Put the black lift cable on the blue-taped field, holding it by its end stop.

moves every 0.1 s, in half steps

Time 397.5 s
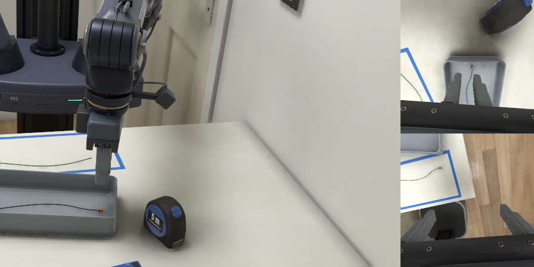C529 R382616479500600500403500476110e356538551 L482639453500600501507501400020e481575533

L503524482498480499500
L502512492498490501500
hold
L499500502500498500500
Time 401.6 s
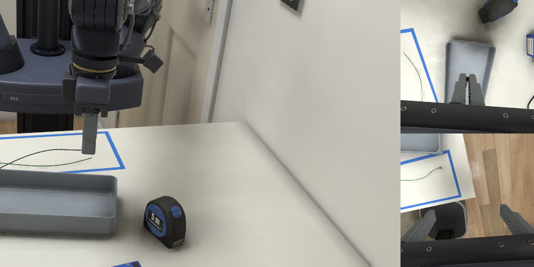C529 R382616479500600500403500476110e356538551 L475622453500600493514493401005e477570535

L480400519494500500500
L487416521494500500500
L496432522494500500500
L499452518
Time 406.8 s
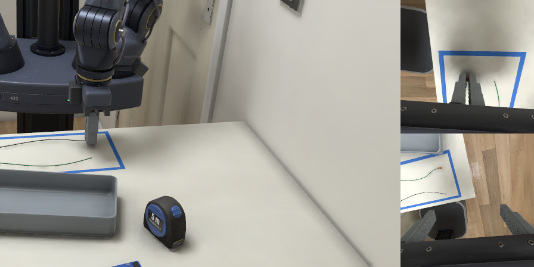C529 R382616479500600500403500476110e356538551 L469652506500600500530500405005e479541563

L501508502
hold
L499500502
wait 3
L501498502500500500517
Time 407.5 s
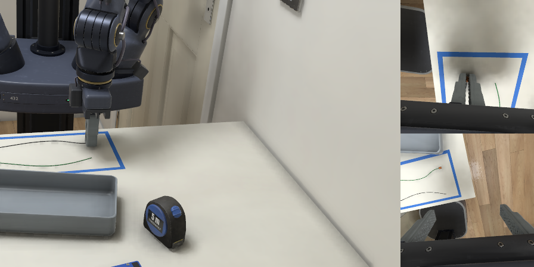C529 R382616479500600500403500476110e356538551 L469653506500600500530500405005e479541563

hold
hold
hold
hold
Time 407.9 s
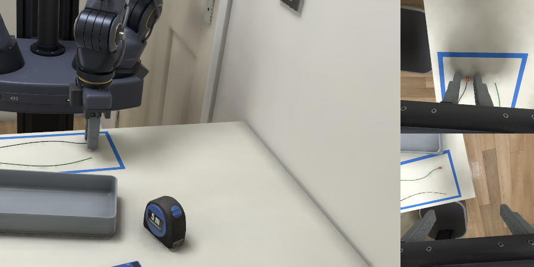C529 R382616479500600500403500476110e356538551 L469653506500600500530500405022e479541563

hold
L499494502
L499484502e508496507
L501468502
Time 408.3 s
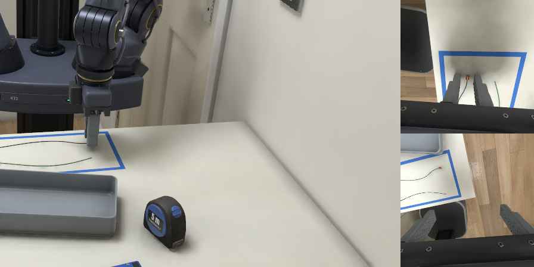C529 R382616479500600500403500476110e356538551 L469651506500600500530500405022e479541563

L503450505
L502432509498498499540
L500416515500498500540
L501416519500500500540
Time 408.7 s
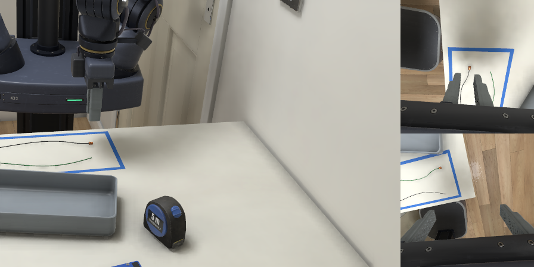C529 R382616479500600500403500476110e356538551 L469639508500600500531500405022e482536572

L503426520500500500540
L503444518500500500540
L502460513500500500540
L502478509500500500540
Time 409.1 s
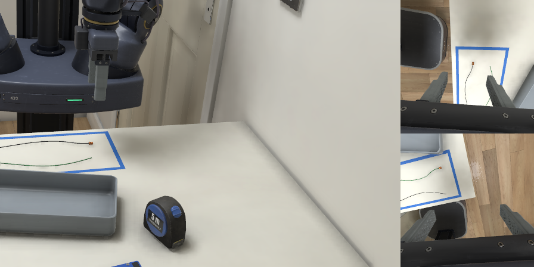C529 R382616479500600500403500476110e356538550 L469626511500600499531499405073e484533580

L501492504502500501540
L499498502500500500530
L499500502
hold
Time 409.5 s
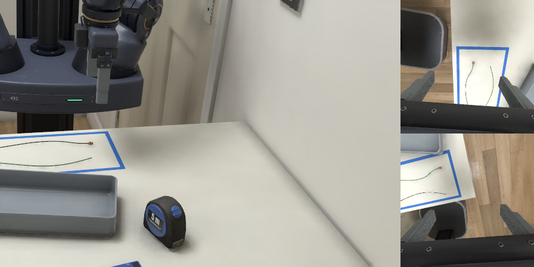C529 R382616479500600500403500476110e356538550 L469626511500600500531500405110e485533580

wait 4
L500500500
hold
hold
hold
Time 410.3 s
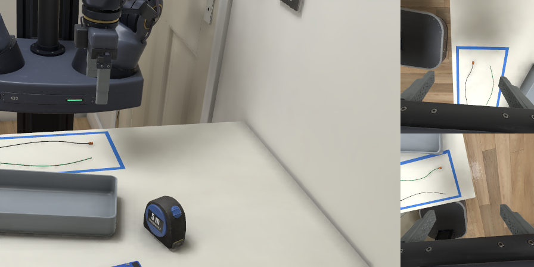C529 R382616479500600500403500476110e356538551 L469626511500600500531500405110e484533580

hold
hold
hold
hold
